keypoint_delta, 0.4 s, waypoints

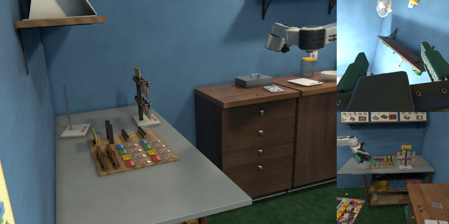R 670 213 1869, 65 15 75, -72 45 53, 94. Base. Camera 1459, -2 29 96, 100 6 0

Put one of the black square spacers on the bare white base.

R461515435322388606373482510
